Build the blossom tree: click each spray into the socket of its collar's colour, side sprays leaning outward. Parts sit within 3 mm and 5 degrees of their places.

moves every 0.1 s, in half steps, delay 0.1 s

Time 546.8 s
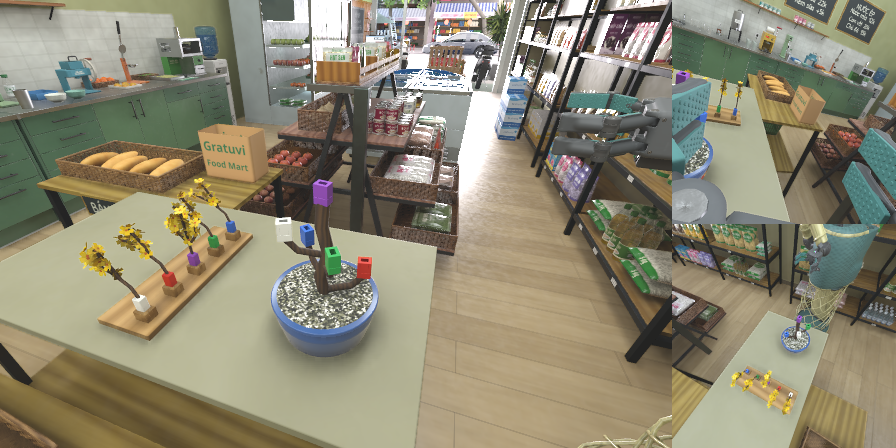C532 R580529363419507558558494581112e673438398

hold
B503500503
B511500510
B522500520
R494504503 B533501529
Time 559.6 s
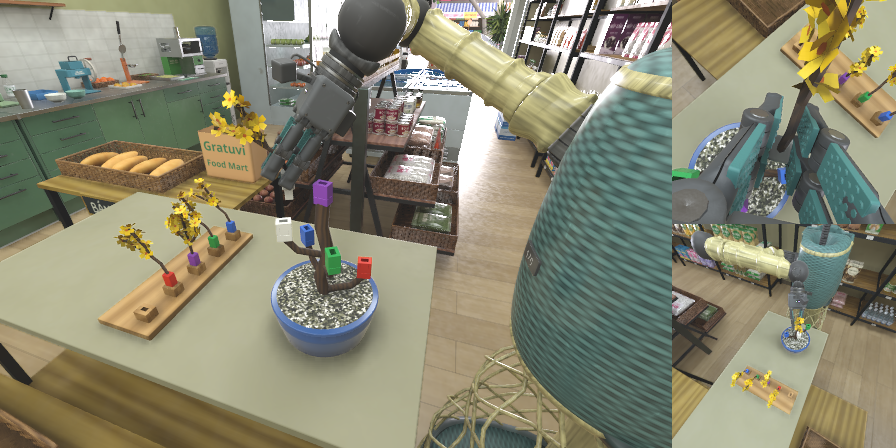C532 R479549362444582492484499599015e545497484

R491526472
R498518487
R499512497
R500506500498502499500
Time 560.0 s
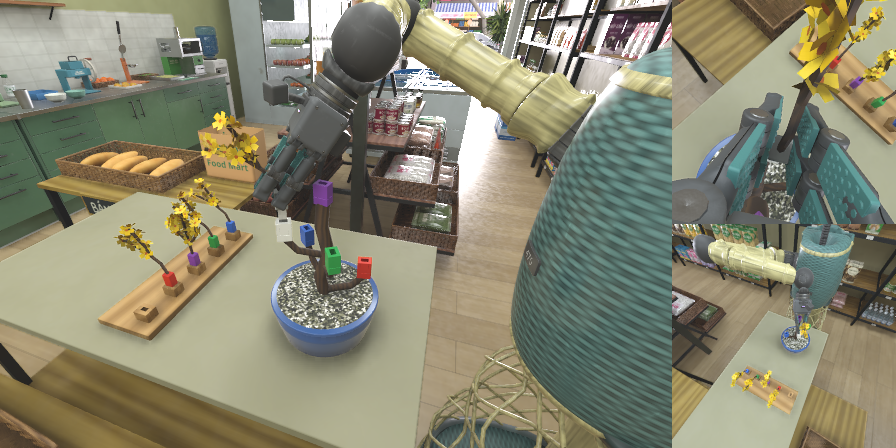C532 R477554357444582491484500599015e539498479

hold
R501500498500500500500
hold
hold
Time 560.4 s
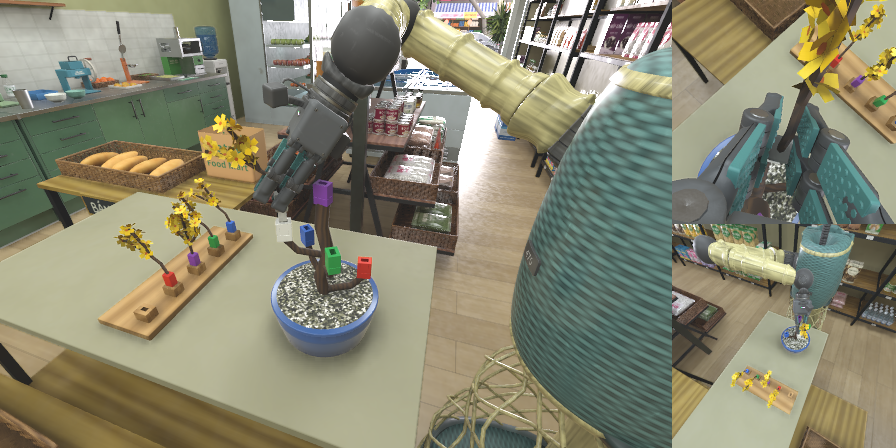C532 R477554357444582491485500599015e539498479

R502500501
R502502501
R500504500
R500508500
R500510500
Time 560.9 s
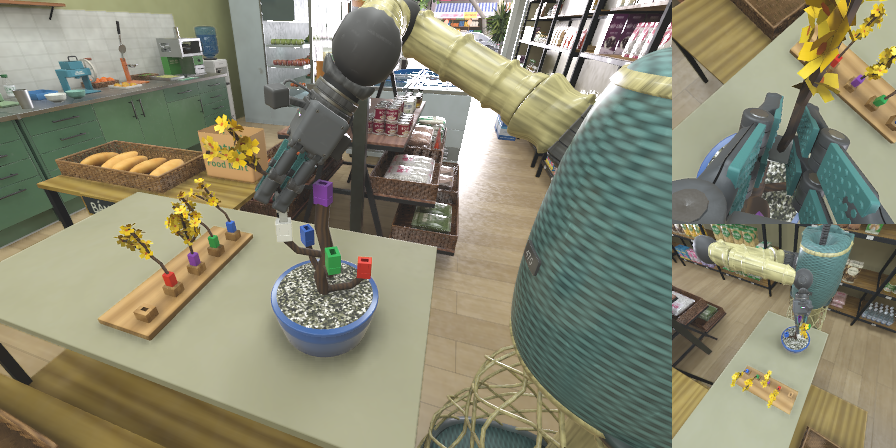C532 R478555357444582491485500599015e539499479

R500512500
R500510500
R500510500
R500510500
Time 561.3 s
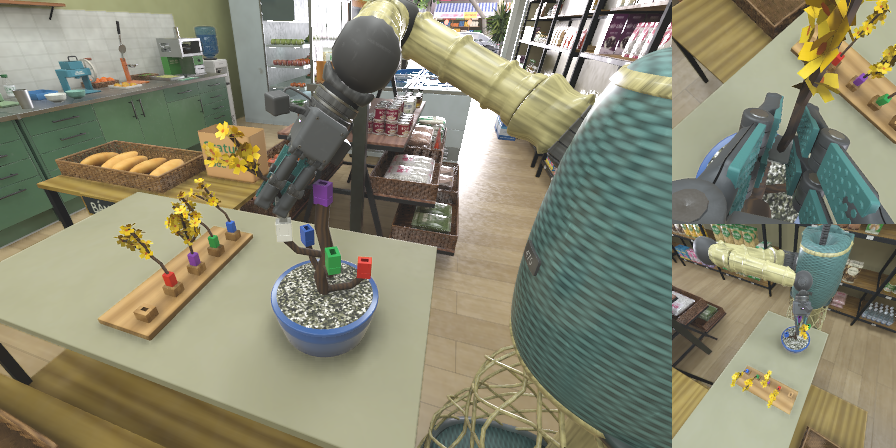C532 R478557357444582491485501599015e538500479

R500510500
R500510500
R500510500
R500512500
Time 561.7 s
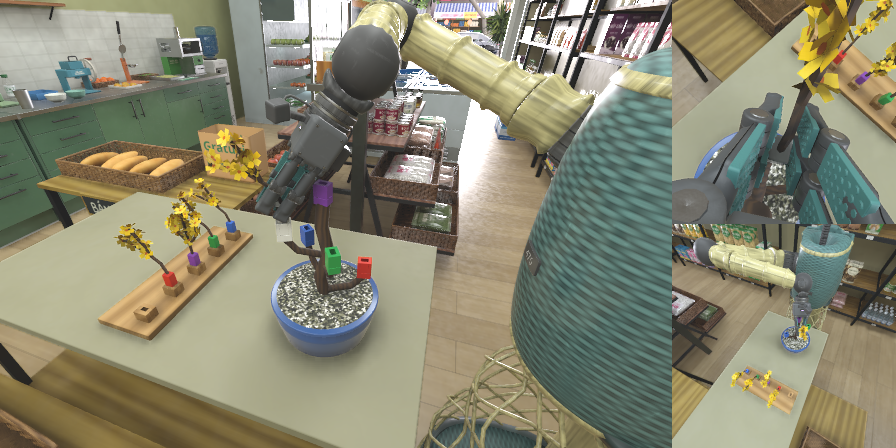C532 R478559357444582491485501599015e538501479

R502518501
R502522501
R500500500
hold
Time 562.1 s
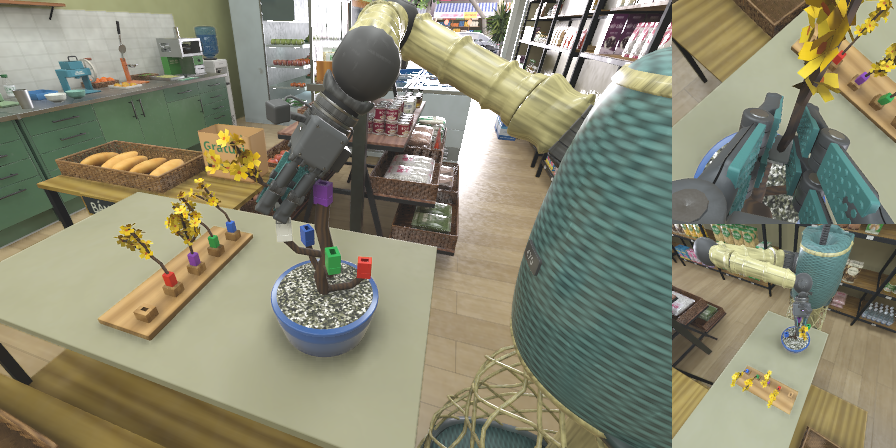C532 R478559357444582491485500599015e537500479

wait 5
R502498501
hold
hold
R502498501500500500519
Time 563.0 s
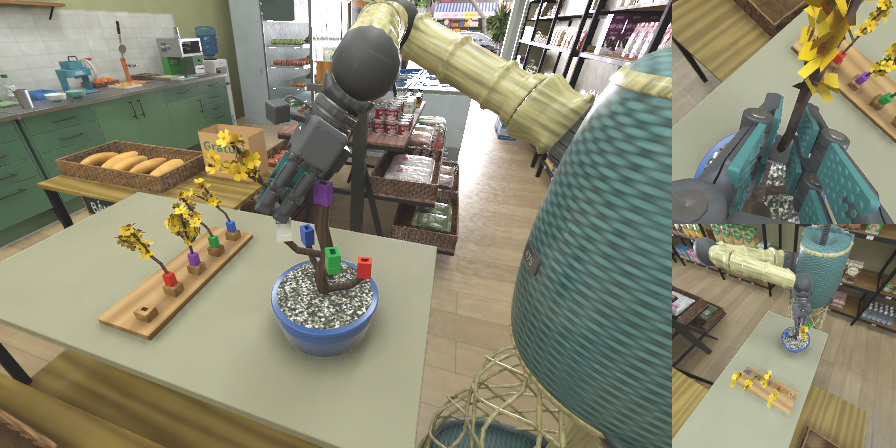C532 R478559357444582491485500599015e538500479

hold
hold
hold
R507488500
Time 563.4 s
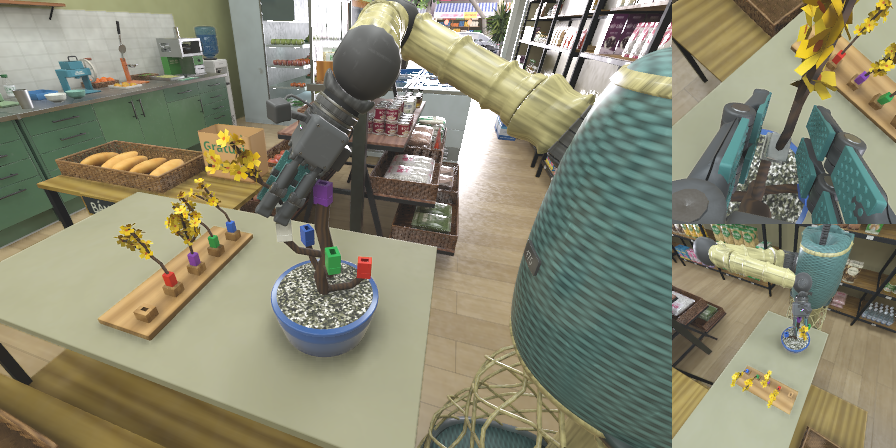C532 R478559357444582491485500599034e538500479

R520468502
R532444509501504498500
R535424516501510498500e534458506
R525422521501520498500e530456501
